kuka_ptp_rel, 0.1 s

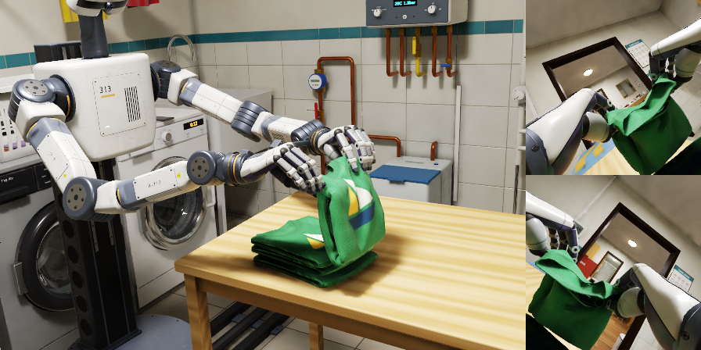R joints 51 10 -24 64 8 -17 17, 853 -132 998, 81 17 -56, 55 12 83, 2, tips 15 34 126, 22 51 126, 3 51 126, -13 47 122, -28 49 109. L joints 68 7 -56 43 34 0 19, 866 -5 998, 73 -39 -56, -49 26 -83, 0, tips 16 -43 123, 25 -57 126, 4 -55 125, -12 -48 121, -28 -50 109. Torso joints 629. Base. Camera 1397 -950 1314, -61 74 -28, 78 62 -7

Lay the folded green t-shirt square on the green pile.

R: PTP_REL {A1 -0.51, A2 0.02, A3 0.16, A4 0.36, A5 -0.20, A6 0.11, A7 0.00}
R: GRIP(0.0)
L: PTP_REL {A1 -0.59, A2 0.13, A3 0.55, A4 0.51, A5 -0.32, A6 -0.08, A7 -0.31}
